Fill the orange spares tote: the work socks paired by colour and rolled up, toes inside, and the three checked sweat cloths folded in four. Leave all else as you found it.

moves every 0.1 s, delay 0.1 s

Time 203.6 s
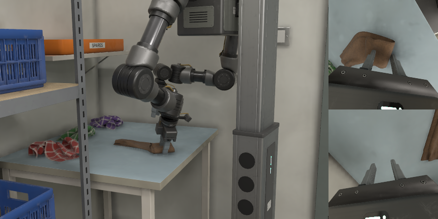C510 R485586703484598507462500408042e567541687 L494606624483590539522542412042e472526539

hold
hold
hold
L500502501500500500497
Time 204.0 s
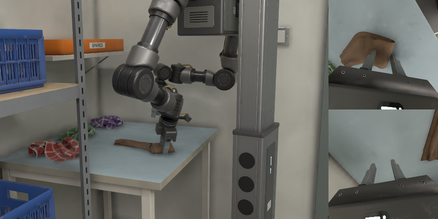C510 R485586703484598507462500408042e567541687 L494606624484591539522542412042e472526540

hold
hold
L500501501501500501497
hold
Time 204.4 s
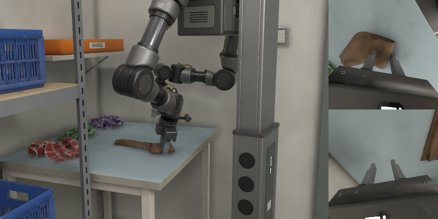C510 R485586703484598507462500408042e567541687 L494606624483591539522542412036e472527540

L500500501500500500497
hold
L499500500500500500497
hold
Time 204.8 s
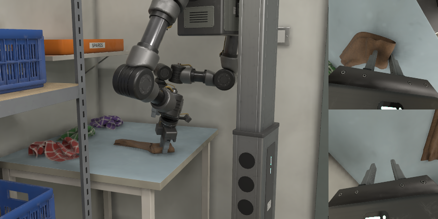C510 R485586703484598507462500408042e567541687 L494606624483590539522542412030e472527540

L500500499500500500497
hold
L500500500500500500497
hold
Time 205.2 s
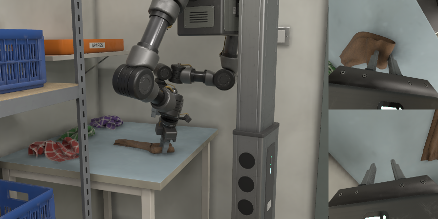C510 R485586703484598507462500408042e567541687 L494606624483590539522542412025e472527540

L500500500500500500497
hold
L500500500500500500497
hold
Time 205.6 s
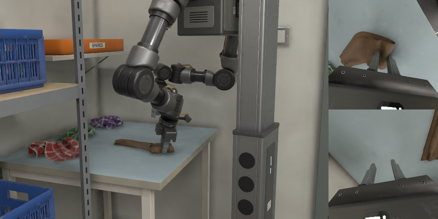C510 R485586703484598507462500408042e567541687 L494606624483590539522542412019e472527540

L500500500500500500497
hold
L500500500500500500497
hold
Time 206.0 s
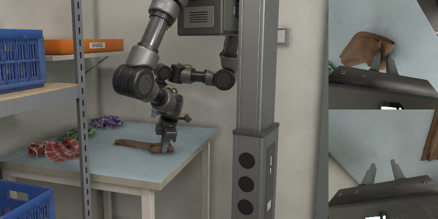C510 R485586703484598507462500408042e567541687 L494606624483590539522542412013e472526540

L501500500500500500497
hold
L500500501500500500497
L500500501
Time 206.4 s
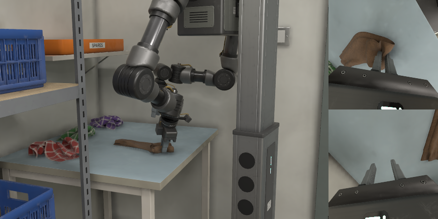C510 R485586703484598507462500408042e567541687 L494606624483590539522542412008e473527540

hold
L500500500500500500497
hold
hold
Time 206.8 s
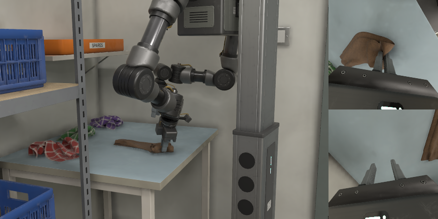C510 R485586703484598507462500408042e567541687 L494606624483590539522542412007e473527540

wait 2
Le510502494
Le523504487
Le533506482
Le537506483
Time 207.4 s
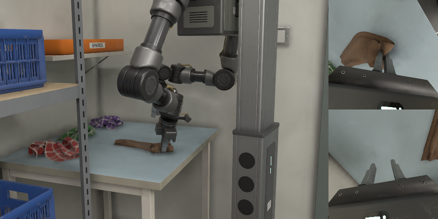C510 R485586703484598507462500408042e567541687 L494606624483590539522542412007e480528536

Le539505485
Le540504488
Le541504491
Le542504493
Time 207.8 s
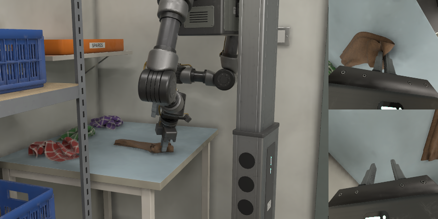C510 R485586703484598507462500408042e567541687 L494606624483590539522542412007e495530531

Le543503495
Le545502498
Le546501501
Le547501505
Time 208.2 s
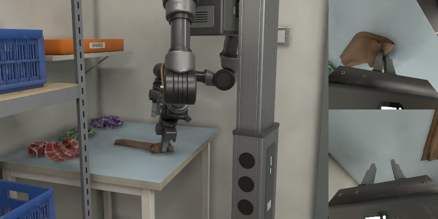C510 R485586703484598507462500408042e567541687 L494606624483590539522542412007e507531530

Le545501508
L499497500497499499500e531502511
L499494502493499497500e513504513
L497488504489498494500
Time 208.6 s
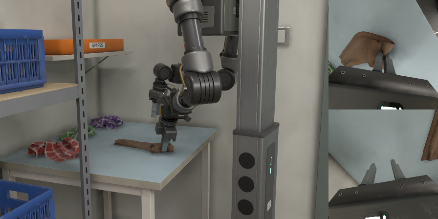C510 R485586703484598507462500408042e567541687 L494605624484591537522540411007e524531533

L497484506486497492497
L496482508483496491500
L497483509483496491500
L495487513483494491500
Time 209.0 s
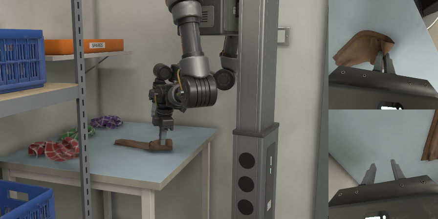C510 R485586703484598507462500408042e567541687 L493599627494599516530517406006e520536545

L493491515484491492500
L492493518484490493500
L492494518485490494500
L490497518486489494500
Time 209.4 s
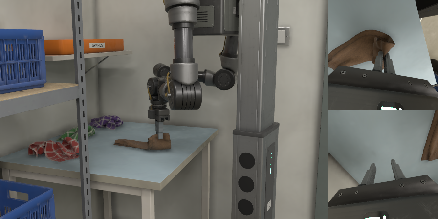C510 R485586703484598507462500408042e567541687 L490596634503600495542494409006e510541563

L489501517487487493500
L488504516487486492500
L487505516488486492500
L486506515489486493500
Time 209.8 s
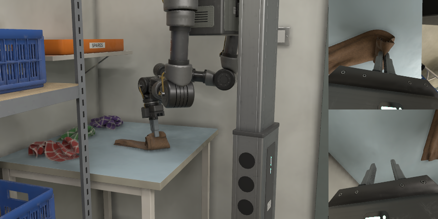C510 R485586703484598507462500408042e567541687 L485597640515597479556474421006e506541580

L486507514491486493500
L485509512493486494500
L485510511494486494500
L487509509496488496500
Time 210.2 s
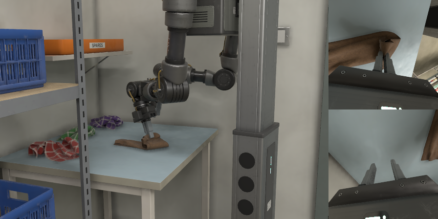C510 R485586703484598507462500408042e567541687 L480600645529592473566461436006e502539594

L491507507497491497500
L494505504498495498500
L496503503499497499500
hold
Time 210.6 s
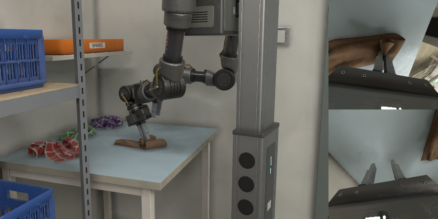C510 R485586703484598507462500408042e567541687 L477602647535590473570456444006e500537600

hold
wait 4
L495501502501496502500
L490501504502494504500
L490501504502494504500
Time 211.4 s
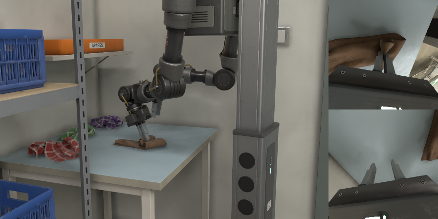C510 R485586703484598507462500408042e567541687 L476603648534591475573458446006e500537600

L494501502502496502500
hold
hold
hold
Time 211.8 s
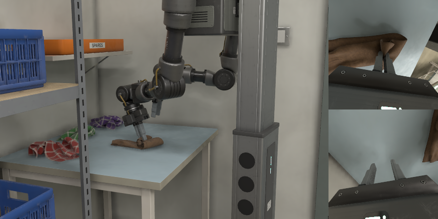C510 R485586703484598507462500408042e567541687 L474603648533592478576461448006e500537600

hold
L502499499500500500524
L504498497
L505498497
L503498497
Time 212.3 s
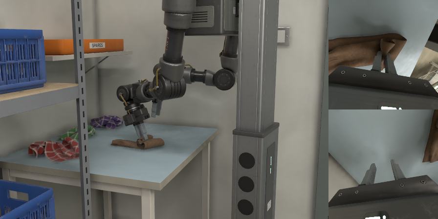C510 R485586703484598507462500408042e567541687 L474602648533592478576461448017e501537599

L501499499
hold
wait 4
L498499501500500501500
L496498503
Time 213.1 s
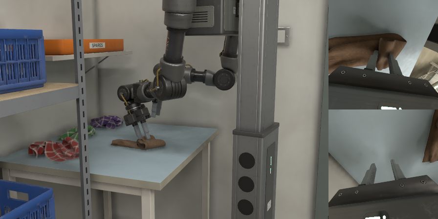C510 R485586703484598507462500408042e567541687 L475602647533592478576461448030e501538598

L492496505501500502500
L491495506502500502500
L490495506502500503500
L490495505502500503500
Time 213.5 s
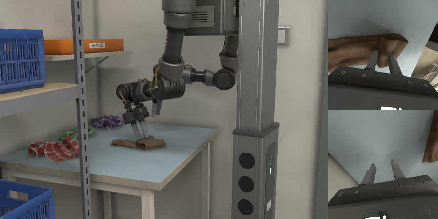C510 R485586703484598507462500408042e567541687 L472601649530593480577464447030e499537599

L491496505
L493497504501500502500
L496498503
L498498501
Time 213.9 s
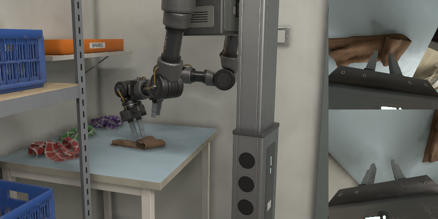C510 R485586703484598507462500408042e567541687 L469599651528594481578467447030e498537600

hold
hold
L500500500
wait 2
L500495500502501502500
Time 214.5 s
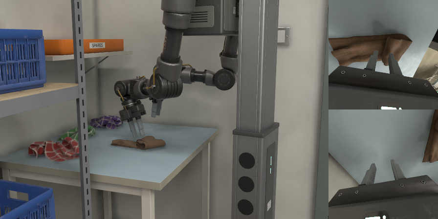C510 R485586703484598507462500408042e567541687 L468599651527594481578467447030e498537600

L501490499504502505500
L503484498506503509500
L507482496507504511500
L513485493508504513500
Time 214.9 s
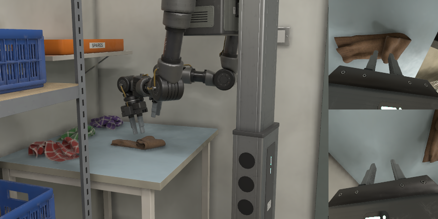C510 R485587703484598507462500408042e567541687 L469594651518597486579477443030e499538595

L518491490509504514500
L520495489509504514500
L521496489509504514500
L521498489509504514500
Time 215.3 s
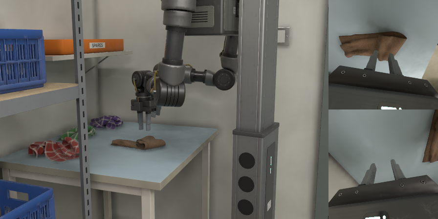C510 R485586703484598507462500408042e567541687 L477590647497600499577502437030e499541574

L521501490510504514500
L522503490510504513500
L521504491510504512500
L518504492508503510500
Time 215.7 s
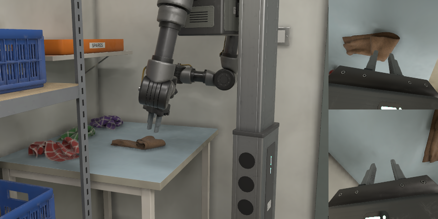C510 R485586703484598507462500408042e567541687 L486591643478597512571524434030e482536562

L512504493506502508500
L508502495503502505500
L504501497502501503500
hold
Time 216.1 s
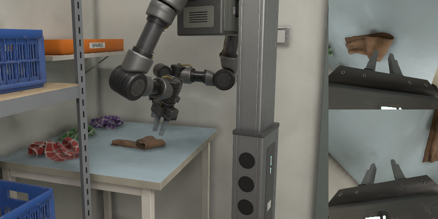C510 R485587703484598507462500408042e567541687 L489592640471594518567534434030e466530566

hold
L500500500
hold
hold
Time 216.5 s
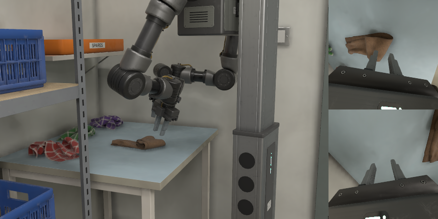C510 R485586703484598507462500408042e567541687 L489592640471594519567534434030e464529567

L498504501501501502518
L496509502503503503500
L493515503506505505500
L491519504507506506500e481489521
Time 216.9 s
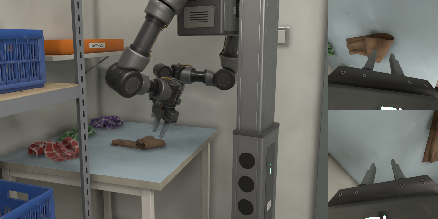C510 R485586703484598507462500408042e567541687 L488596641468592524564539434048e460527570

L489520506506504505500e496498510
L490520508e515510492
L492516506e522513483
L494512504e517509488
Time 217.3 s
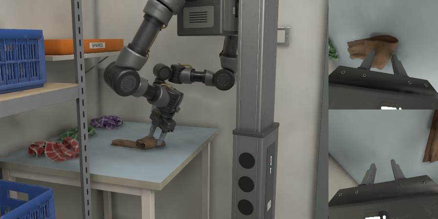C510 R485587703484598507462500408042e567541687 L484603644465589529559545434048e462529570

L496507503e511505494
L497505503500500500500
hold
hold
